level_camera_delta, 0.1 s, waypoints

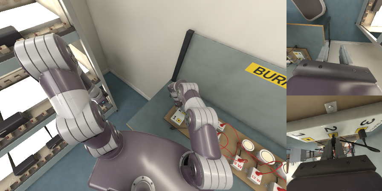R 333 813 384, 52 71 -47, 67 0 74, 13. L -231 631 347, 16 98 14, -65 0 76, 36. Base. Camera 895, 0 84 54, 100 0 0

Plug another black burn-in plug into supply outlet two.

R501504500500498501487 L500500500501501501500 B500500500
